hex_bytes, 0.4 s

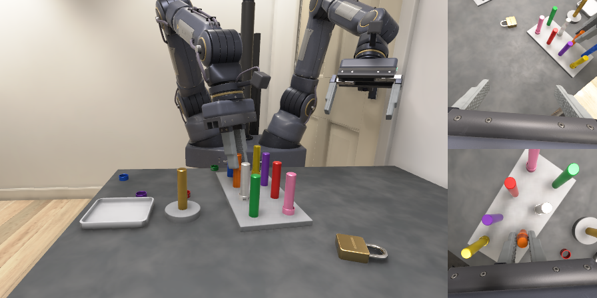R 31 161 504, 18 97 -16, -65 0 -76, 19. L 289 60 567, -33 82 -48, -82 0 57, 110. Camera 226, 1 26 97, 100 -2 0

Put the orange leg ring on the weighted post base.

79E80498E8037F9800A8F800800800800800800008
